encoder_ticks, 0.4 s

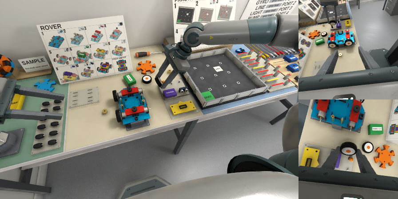R joints 94 55 -105 112 -84 55 -42, 578 -210 86, 10 39 -91, 99 8 14, 55. L joints 75 74 -79 123 -51 51 -58, 462 200 196, 0 -82 -57, -100 0 0, 70. Torso joints 655. Base. Camera 126 -20 587, 57 -17 -80, -27 -96 0
3117,2670,851,3322,1096,2679,1565,55,2902,2894,1146,3452,1465,2631,1387,70,655,0,0,2048

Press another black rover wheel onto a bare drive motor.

2916,2792,911,3410,1326,2453,1361,45,2900,2893,1144,3451,1463,2630,1385,70,657,0,0,2048
